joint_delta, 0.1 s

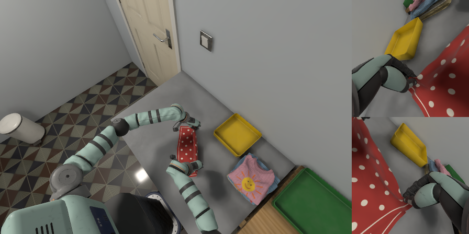R joints 78 22 -77 90 73 -113 141, 515 12 58, 0 0 -100, 95 -32 0, 0, tips 11 37 103, 17 43 105, 4 44 104. L joints 65 41 -52 59 97 -59 -4, 658 190 58, 0 0 -100, -75 66 0, 0, tips 11 -38 102, 17 -46 105, 3 -45 104. Torso joints 243. Base. Camera 394 -127 983, 22 43 -88, 78 -61 -11

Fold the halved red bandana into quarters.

R487496494476472526488500t505523488i499483491m500492497 L503470497456486516481500t504481490i500517492m501507497
